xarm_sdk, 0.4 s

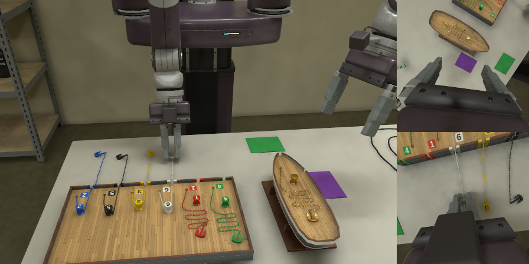R 377 -90 22, 38 2 -93, 5 -100 0, 18. L 501 256 181, 19 -33 -93, -92 -38 -5, 94. Camera 1048 -43 493, -85 2 -52, 3 100 0
right.set_servo_cartesian([376.9, -89.6, 22.5, -179.8, -22.2, 2.9])
right.set_gripper_position(160)
left.set_servo_cartesian([501.0, 256.3, 181.4, -176.8, -22.0, -69.0])
left.set_gripper_position(850)

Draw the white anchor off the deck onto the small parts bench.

right.set_servo_cartesian([376.8, -89.6, 16.8, -179.8, -22.2, 2.9])
right.set_gripper_position(105)
left.set_servo_cartesian([500.7, 256.3, 181.5, -176.8, -21.9, -69.0])
